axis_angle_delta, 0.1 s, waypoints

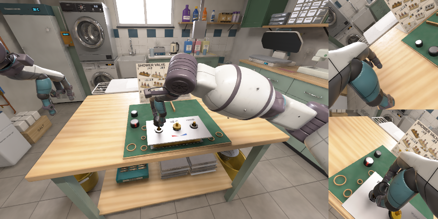R 658 -63 156, -1 2 -100, 97 26 0, 20, tips 21 30 153, 23 85 154, 9 56 79. L 724 312 236, 1 -1 -100, -99 16 -1, 58, tips 22 -4 153, 22 -112 154, 9 -54 93. Base. Head -10 33. Camera 239 -15 479, 83 -14 -54, -17 -99 0

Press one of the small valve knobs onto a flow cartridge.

right position: 0.0 -0.1 -1.1; rotation: -0.29 -0.63 -0.73 0.8; gripper: 0.5; thumb: 0.3 2.3 -0.6; index: 0.3 -2.2 -0.6; middle: 0.0 0.0 0.0
left position: 0.0 0.0 0.0; gripper: 5.8; thumb: 0.0 0.0 0.0; index: 0.0 0.0 0.0; middle: 0.0 0.0 -0.1
base: 0.0 0.0 0.0
head: 0.0 0.1
